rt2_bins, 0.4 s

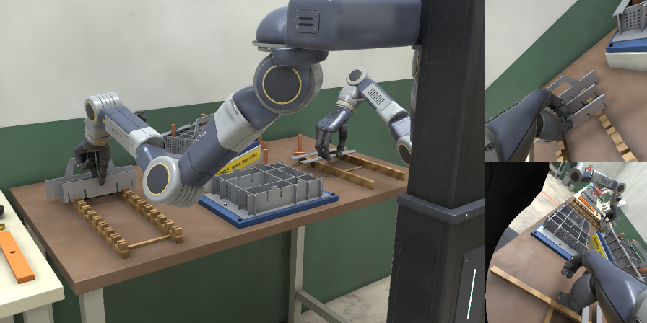R 457 -273 76, -1 0 -100, 1 100 0, 32, tips 15 23 125, 23 70 125, 6 70 125, -10 40 67, -22 39 60. L 644 368 69, 0 0 -100, -100 0 0, 0, tips 15 -42 123, 23 -53 125, 7 -53 125, -9 -40 61, -18 -34 62. Base. Camera -590 766 505, 79 -54 -30, -56 -83 0

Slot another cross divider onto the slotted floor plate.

0 128 128 128 128 128 128 169 128 128 128 128 128 128 128 128 128 128 128 128 128 128 128 93 109 151 126 128 92 255 128 128 128 128 128 128 128 128 128 128 128 128 128 128 128 128 128 128
